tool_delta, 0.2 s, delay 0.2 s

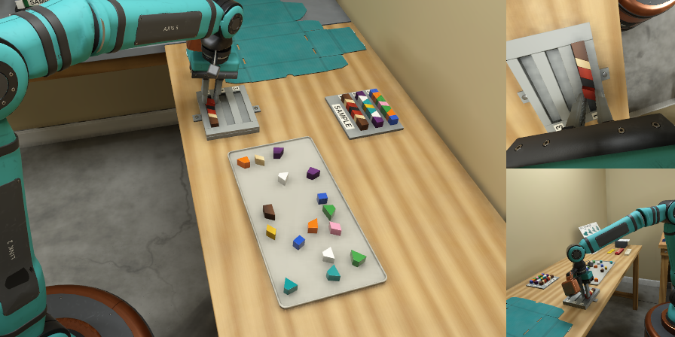R -111 716 926, -17 99 -4, -96 -17 -22, 18. Camera 758, 0 73 69, 100 0 0

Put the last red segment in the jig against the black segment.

R502502506515500500495
